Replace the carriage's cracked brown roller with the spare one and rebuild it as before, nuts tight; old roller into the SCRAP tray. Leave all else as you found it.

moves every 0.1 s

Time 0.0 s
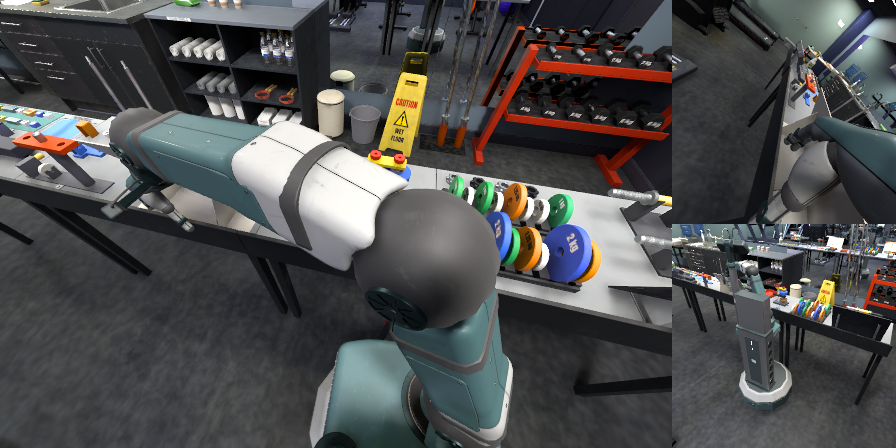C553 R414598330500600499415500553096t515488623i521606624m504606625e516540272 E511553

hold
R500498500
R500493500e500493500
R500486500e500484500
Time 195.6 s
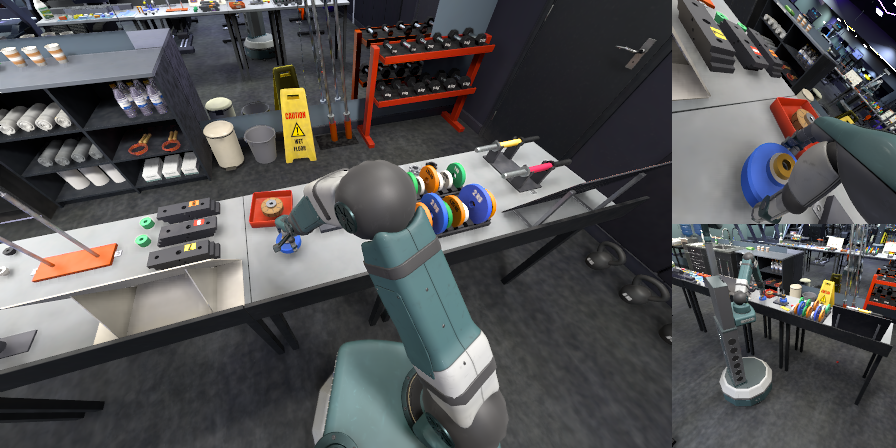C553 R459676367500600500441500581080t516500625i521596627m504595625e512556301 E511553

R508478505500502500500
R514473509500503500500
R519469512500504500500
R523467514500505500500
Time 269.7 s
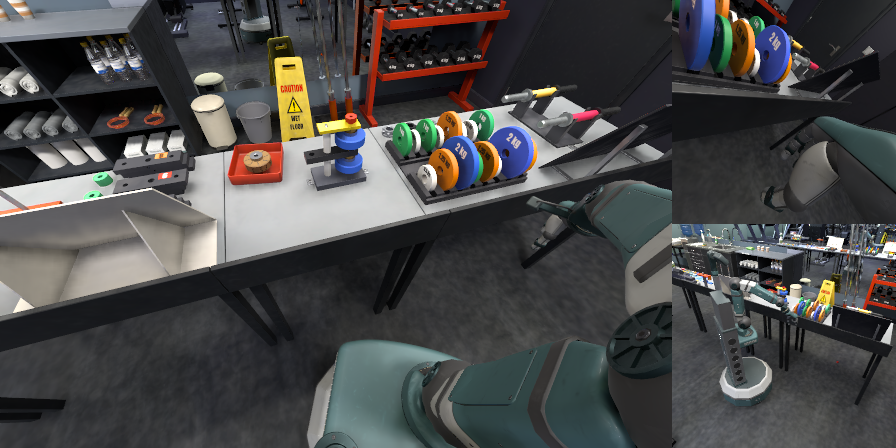C553 R619617329500600500570500572028t515517625i515576626m506543574e545529248 E511553

R500519500e499521499
R500521500e500521500
R500521500e500521500
R500521500e500521500
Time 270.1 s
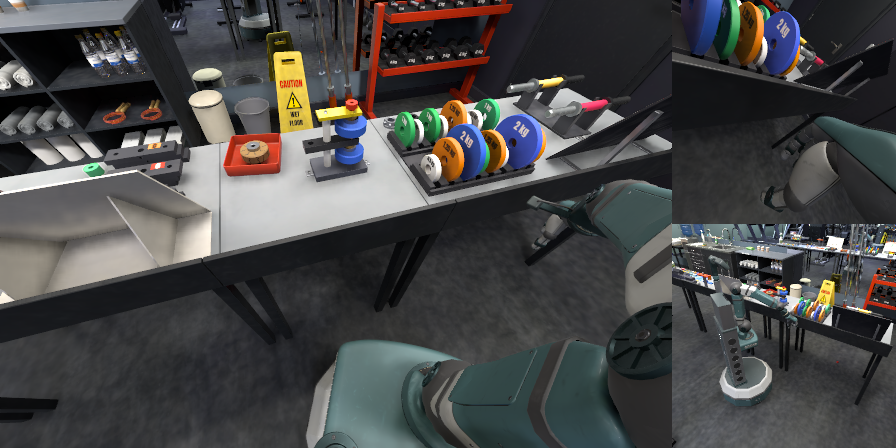C553 R619617329500600500570500572028t515517625i515576626m506543574e545529248 E511553

R500521500e500521500
R500522500e500521500
R500522500e500521500
R500520500e500521500
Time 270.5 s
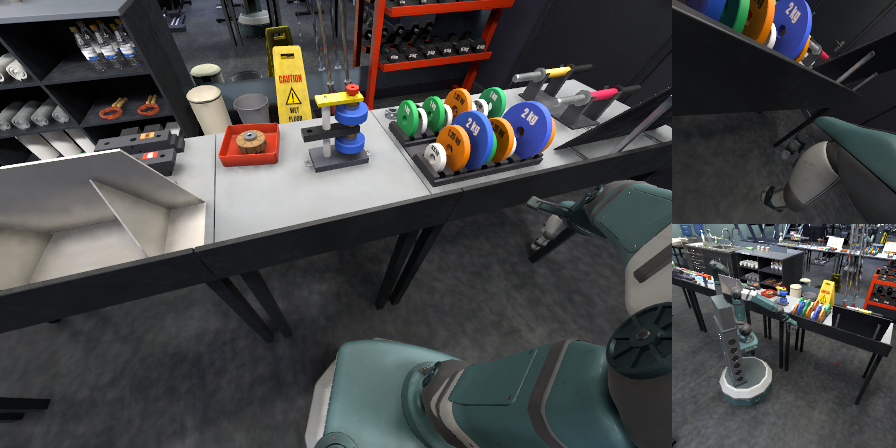C553 R619617329500600500570500572028t515517625i515576626m506543574e545529248 E511553

R500521500e500521500
R500521500e500521500
R500521500e500521500
R500519500e499521499
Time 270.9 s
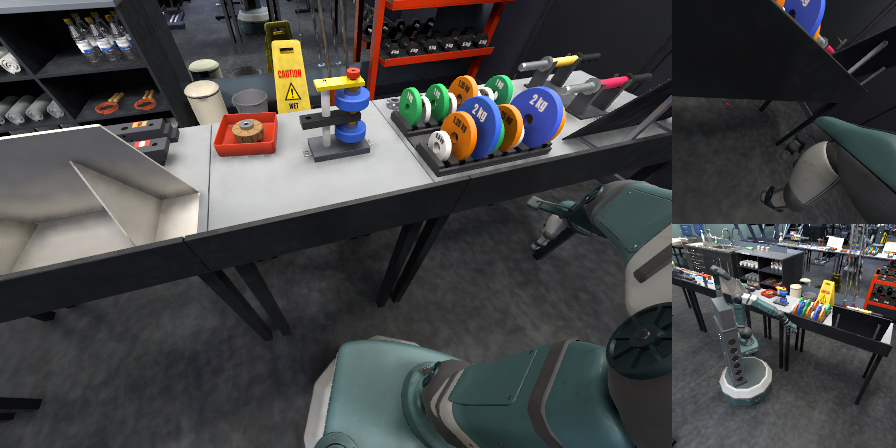C553 R619617329500600500570500572028t515517625i515576626m506543574e545529248 E511553

R500521500e500521500
R500521500e500521500
R500520500e500521500
R500518500e499521499
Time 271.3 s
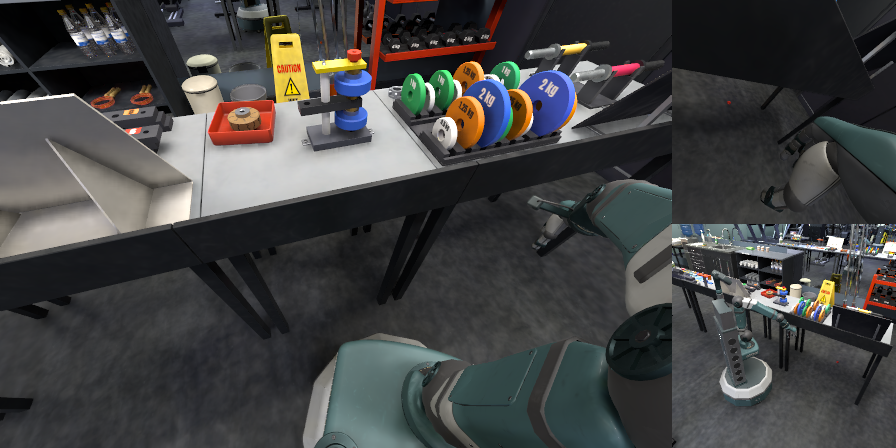C553 R619616329500600500570500572028t515517625i515576626m506543574e544529248 E511553

R500515500e498521498
R500512500e499516499
R500508500e499510499
R500505500e500505500
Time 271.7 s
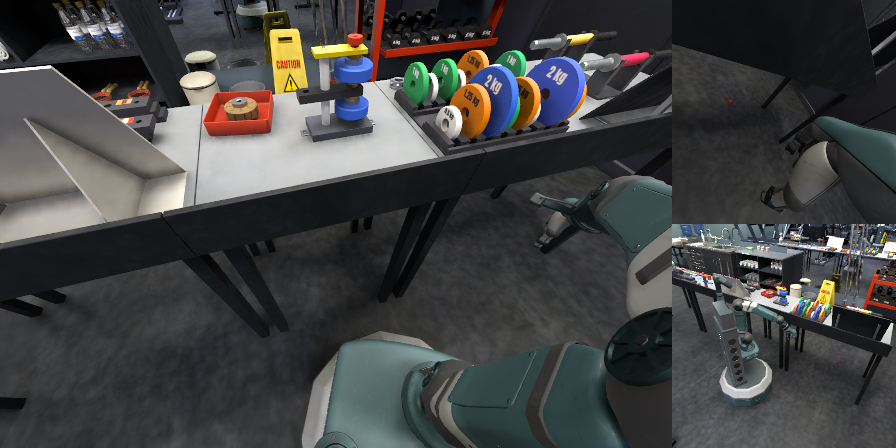C553 R619615329500600500570500572028t515517625i515576626m506543574e544530247 E511553

hold
hold
hold
R500503500
R500507500e500506500
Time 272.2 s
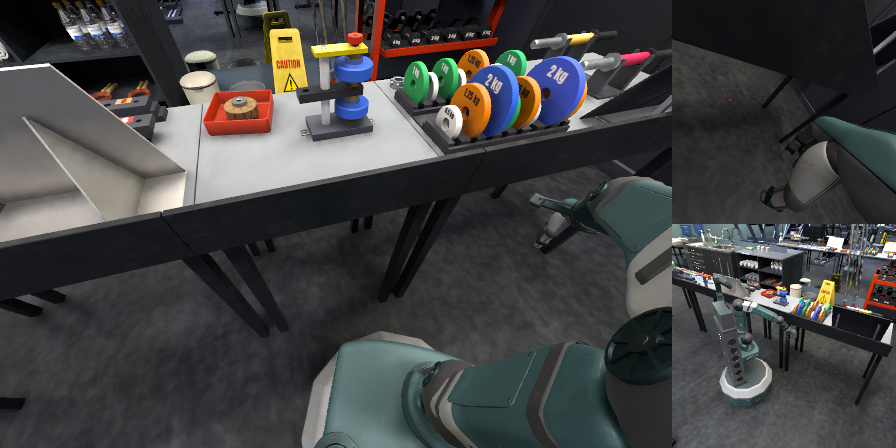C553 R619615329500600500570500572028t515517625i515576626m506543574e544530247 E511553

R500513500e500513500
R500518500e500519500
R500522500e500521500
R500527500e501522501
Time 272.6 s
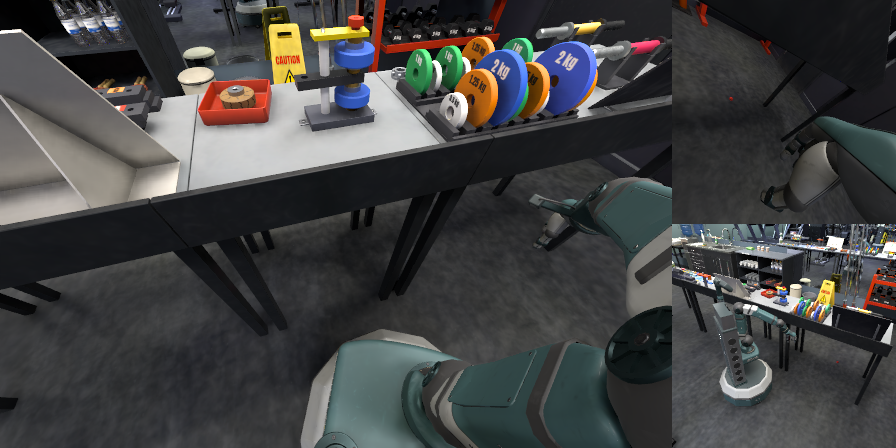C553 R619616329500600500570500572028t515517625i515576626m506543574e544529247 E511553

R500526500e501522501
R500523500e500521500
R500521500e500521500
R501521500e500521500
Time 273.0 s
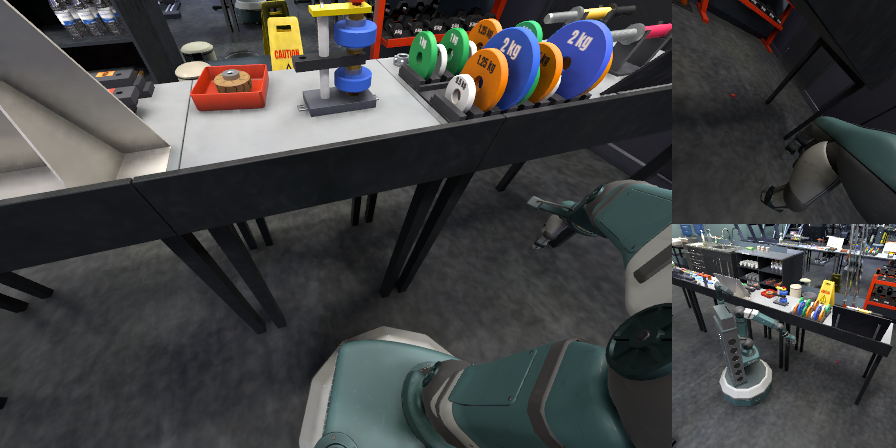C553 R619617329500600500570500572028t515517625i515576626m506543574e544529248 E511553

R501521500e500521500
R500522500e500521500
R500521500e500521500
R500520500e500521500
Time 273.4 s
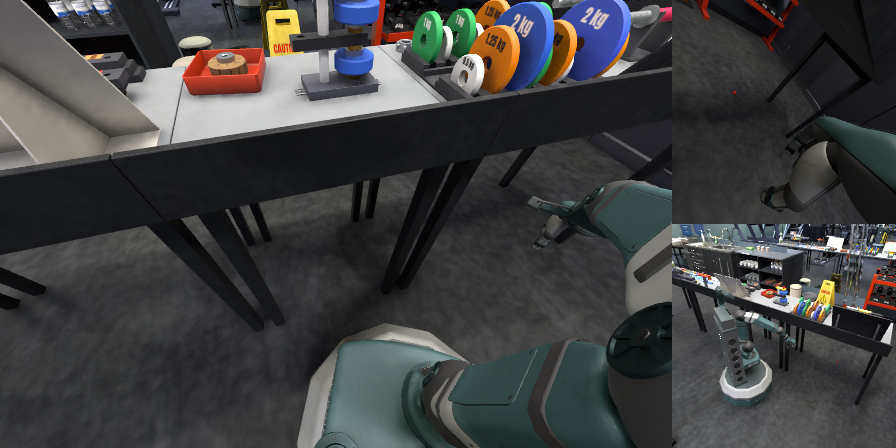C553 R619617329500600500570500572028t515517625i515576626m506543574e545529248 E511553

R500520500e500521500
R500521500e500521500
R500522500e500521500
R500521500e500521500
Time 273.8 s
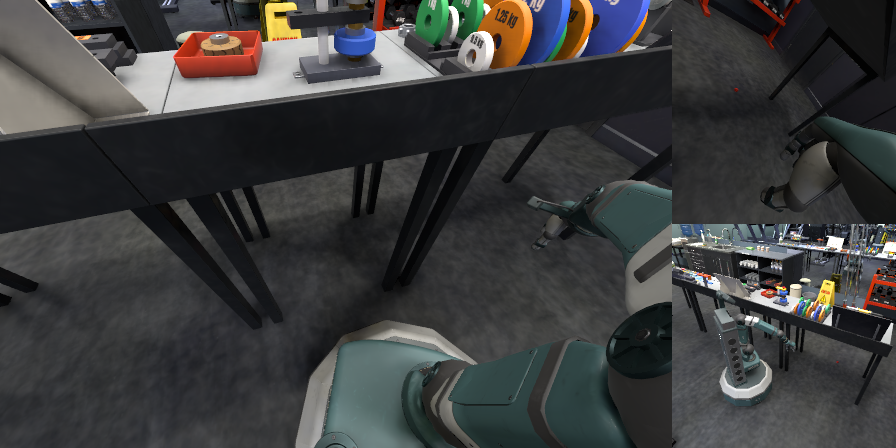C553 R619617329500600500570500572028t515517625i515576626m506543574e545529248 E511553

R500520500e499521499
R500520500e500521500
R500520500e500521500
R500516500e499521498
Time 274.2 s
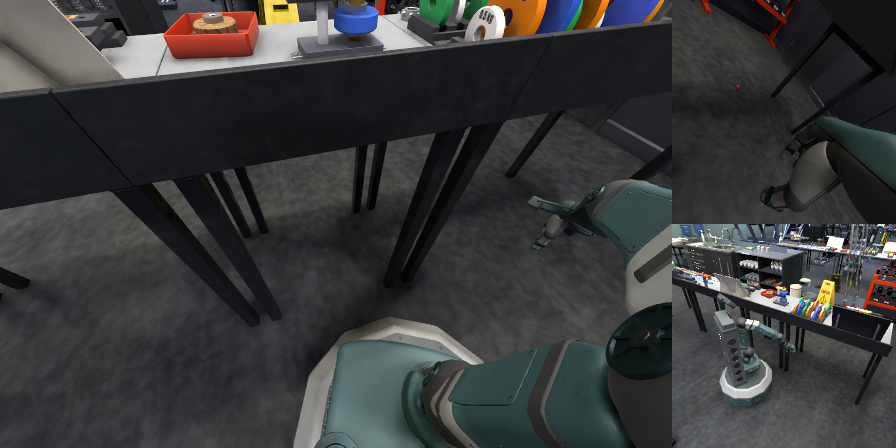C553 R619616329500600500570500572028t515517625i515576626m506543574e544529248 E511553

R500510500e498517498
R500504500
hold
hold
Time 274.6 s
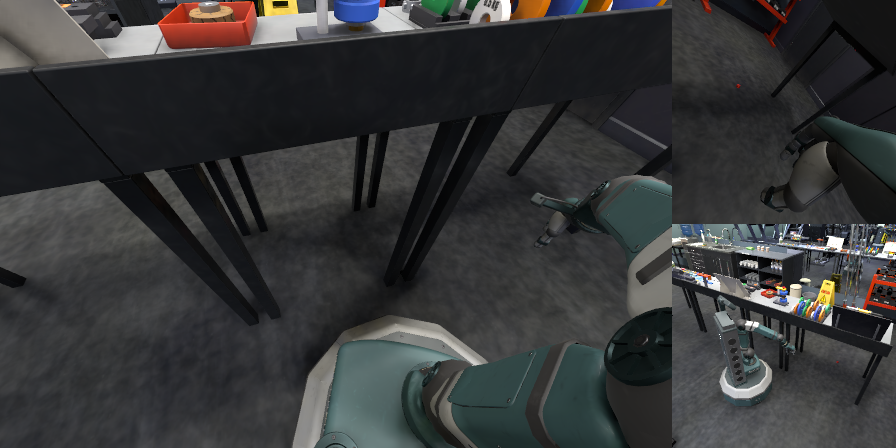C553 R619615329500600500570500572028t515517625i515576626m506543574e544531247 E511553

hold
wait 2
B500500496
B500500489
B500500479
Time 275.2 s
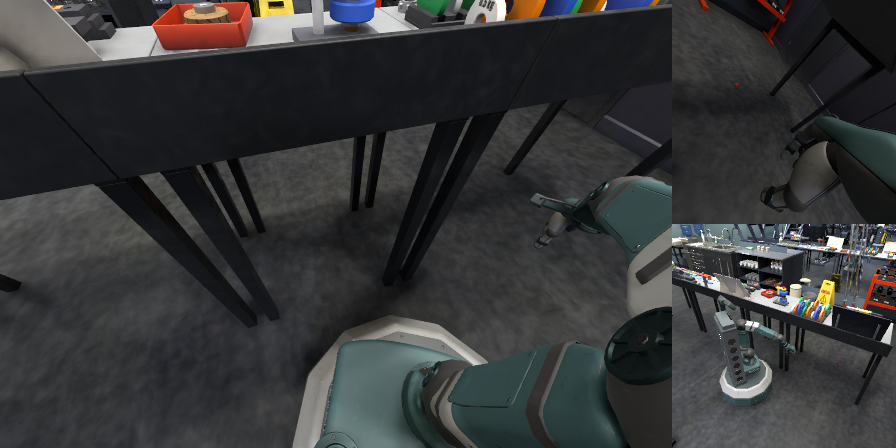C553 R619615329500600500570500572028t515517625i515576626m506543574e544531247 E511553

B500500469
B500500461
B500500454
B500500447
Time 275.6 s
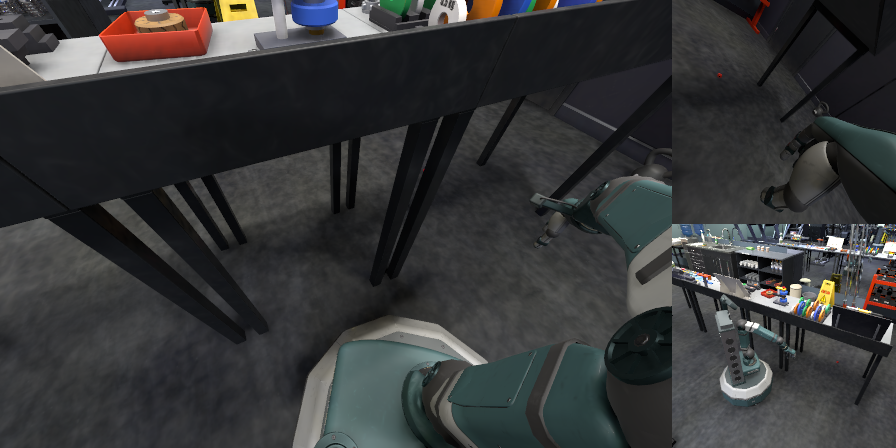C553 R619615329500600500570500572028t515517625i515576626m506543574e544531247 E511553

R501500500 B500500440
B500500434
B500500429
B500500424
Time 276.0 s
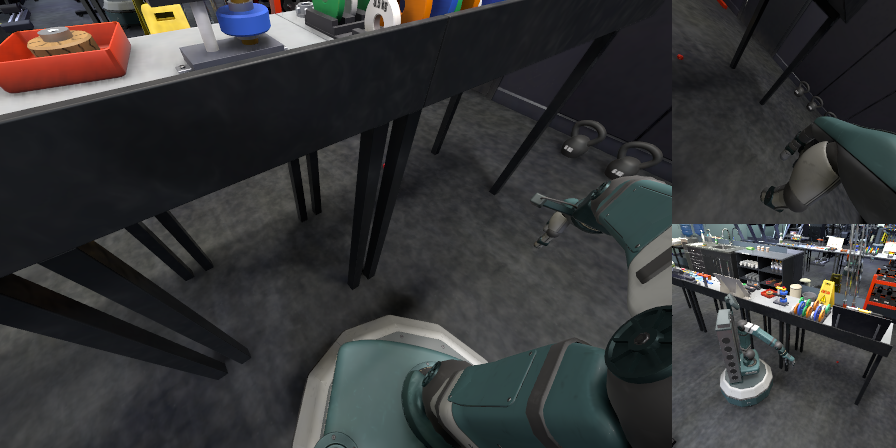C553 R619615329500600500570500572028t515517625i515576626m506543574e544531247 E511553

R500501499 B500500421
B500500419
B500500417
B500500416
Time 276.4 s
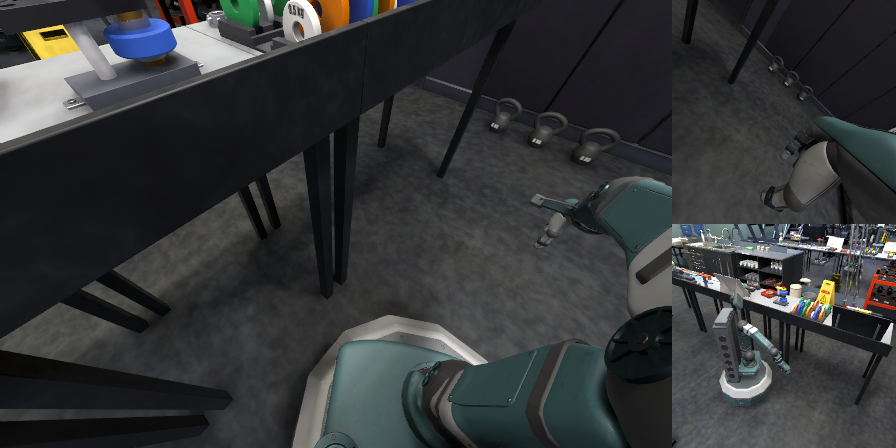C553 R619615329500600500570500572028t515517625i515576626m506543574e544531247 E511553

B500500416
B500500417
B500500419
B500500423
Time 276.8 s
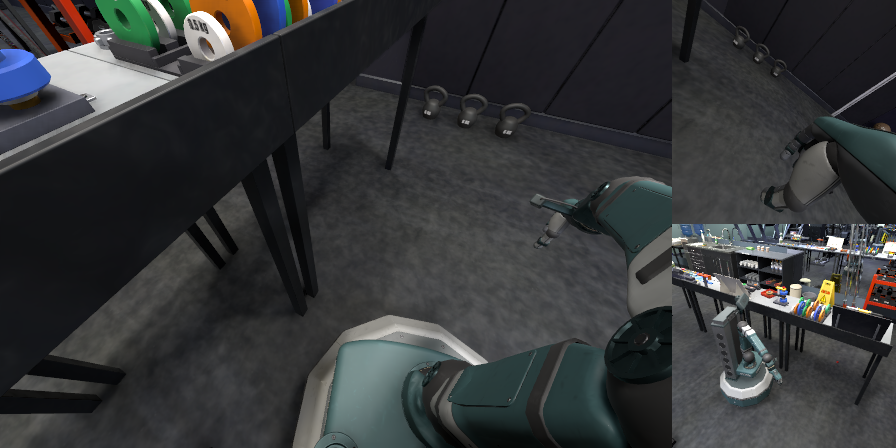C553 R619615329500600500570500572028t515517625i515576626m506543574e544531247 E511553

B500500427
B500500431
B500500437
B500500443
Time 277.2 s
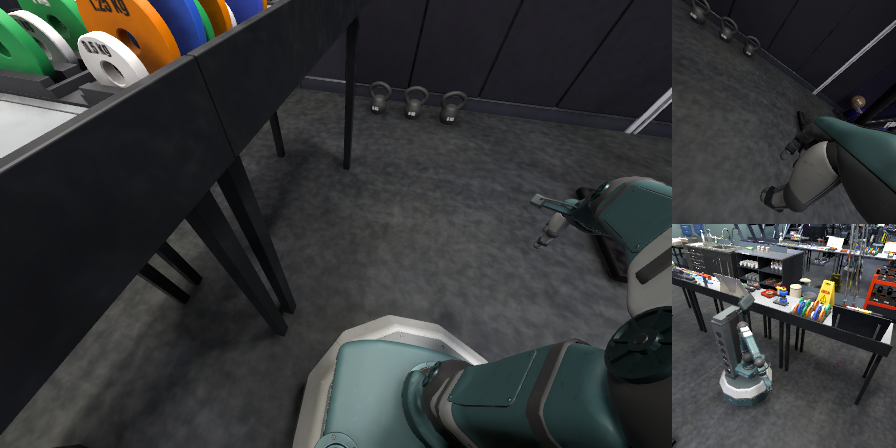C553 R619615329500600500570500572028t515517625i515576626m506543574e544531247 E511553

B500500450
R500500500 B500500458
B500500466
B500500474
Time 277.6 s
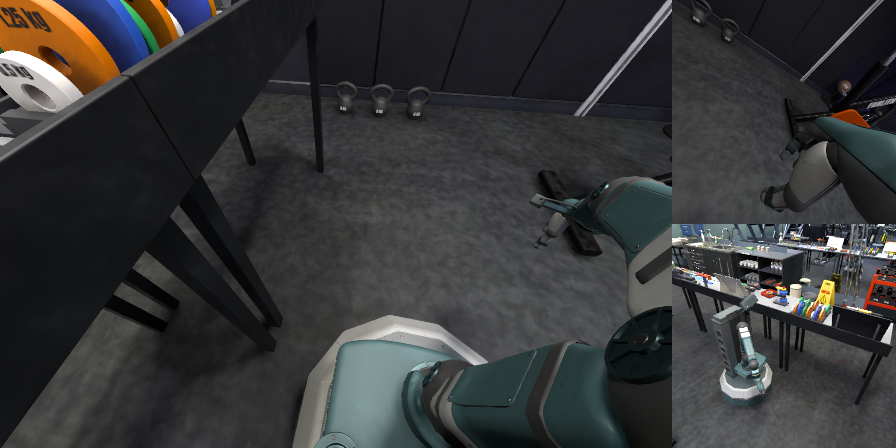C553 R619615329500600500570500572028t515517625i515576626m506543574e544531247 E511553

R500500500 B500500483
R499500501 B500500492
B502500498
B507500500
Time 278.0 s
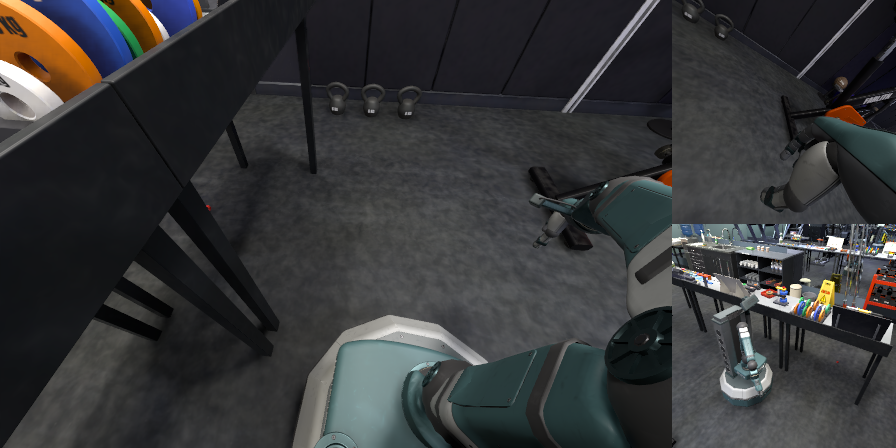C553 R619615329500600500570500572028t515517625i515576626m506543574e544531247 E511553

B513500501
B520500501
B527500500
B533500500
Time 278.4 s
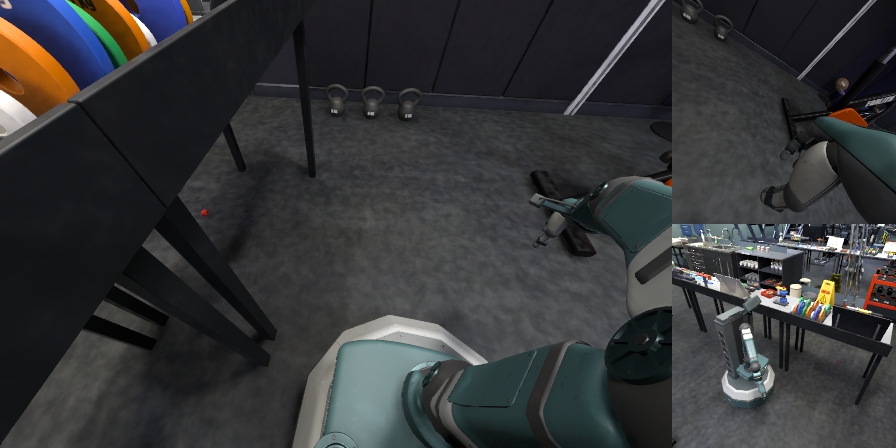C553 R619615329500600500570500572028t515517625i515576626m506543574e544531246 E511553

B538500500
B543500500
B549500500
B554500500
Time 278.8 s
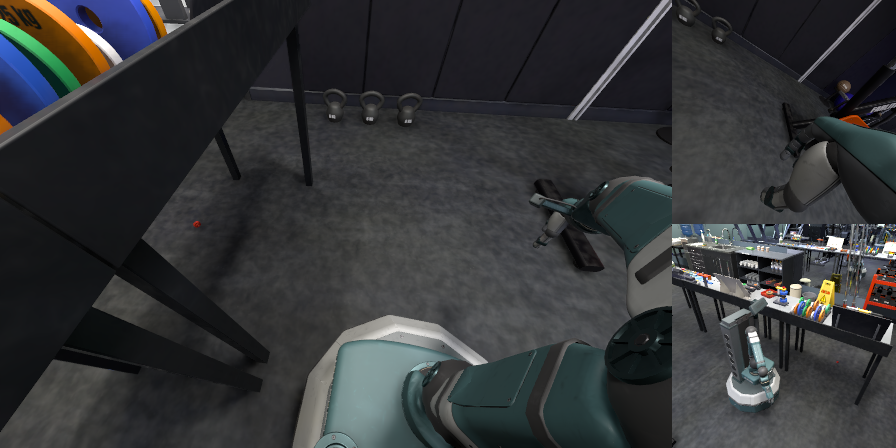C553 R619615329500600500570500572028t515517625i515576626m506543574e544531244 E511553

B558500501
B562500501
B566500500
B569500500
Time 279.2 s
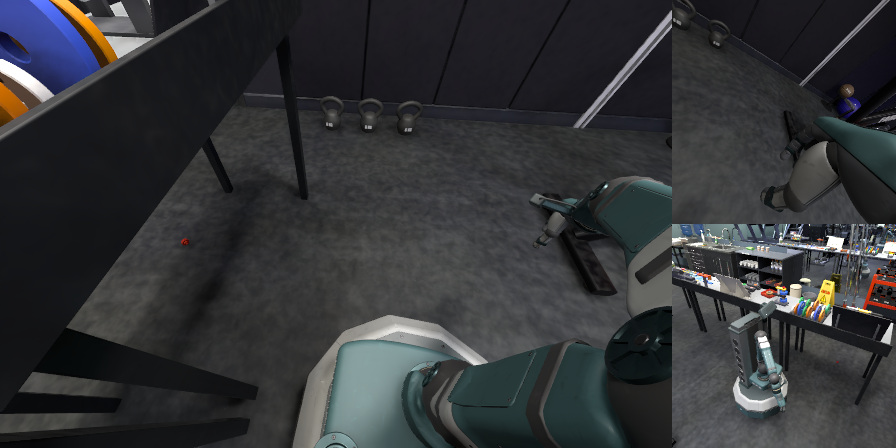C553 R619615329500600500570500572028t515517625i515576626m506543574e543531244 E511553

B571500500
B572500500
B574500500
B574500500
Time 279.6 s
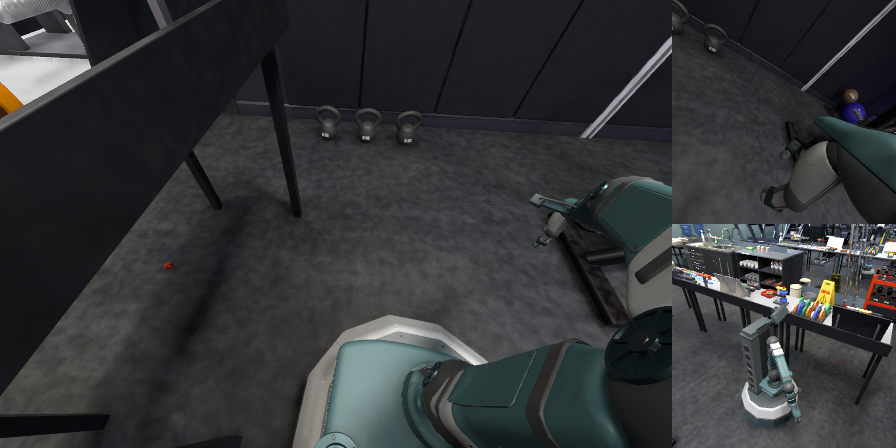C553 R619615329500600500570500572028t515517625i515576626m506543574e543531243 E511553

B574500501
B575500501
B574500500
B572500500
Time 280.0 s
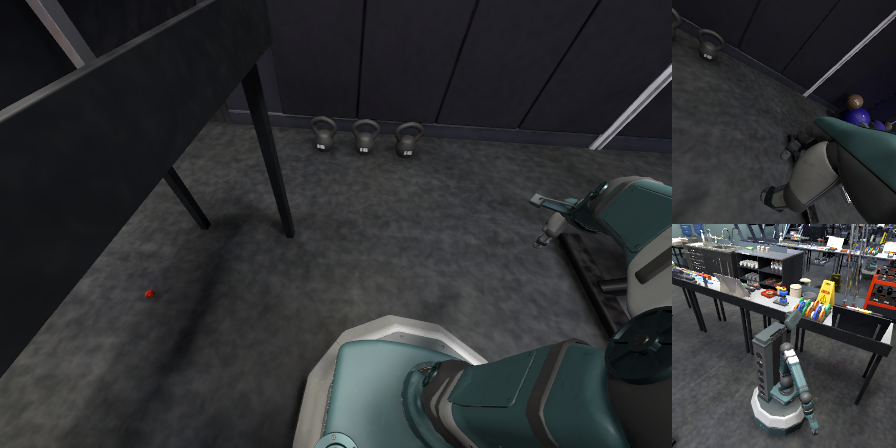C553 R619615329500600500570500572028t515517625i515576626m506543574e543531243 E511553

B568500500
B566500500
B563500500
B560500500
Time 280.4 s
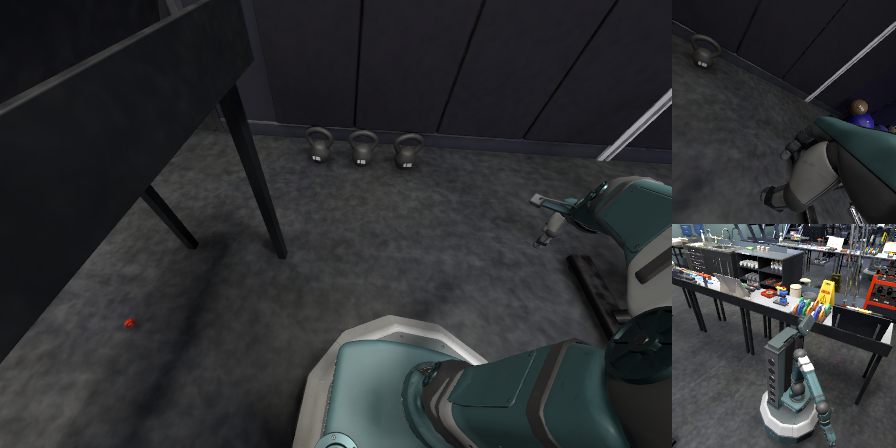C553 R619615329500600500570500572028t515517625i515576626m506543574e543531244 E511553

B555500501
B550500501
B546500500
B541500500
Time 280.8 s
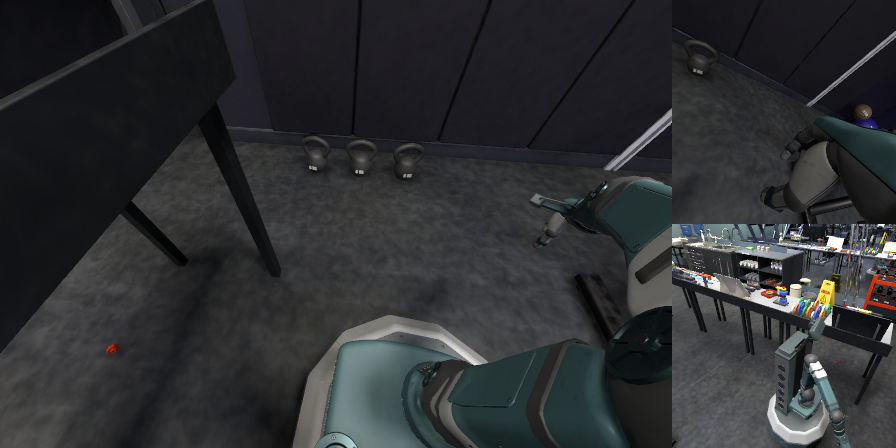C553 R619615329500600500570500572028t515517625i515576626m506543574e544531245 E511553

B535500500
B528500500
B522500500
B515500500
